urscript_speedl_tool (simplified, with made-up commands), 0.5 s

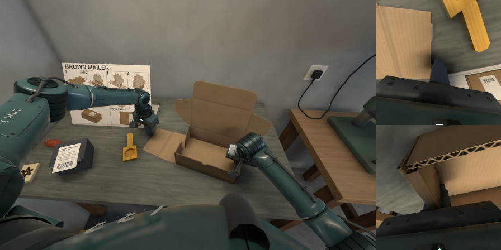R 208 563 341, 12 94 32, -93 -1 38, 9. L -188 571 504, 0 100 0, -85 0 52, 0. Base. Head 15 46. Camera 588, 0 72 70, 100 0 0

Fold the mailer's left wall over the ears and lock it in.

right: speedl(in_tool([0.000, 0.000, 0.000, 0.00, 0.00, 0.00]), a=5)
right: rq_move(238)
left: speedl(in_tool([0.004, -0.002, 0.012, 0.01, 0.00, -0.02]), a=5)
left: rq_move(255)
set_base([0.000, 0.000, 0.000])
set_head([0.00, 0.00])
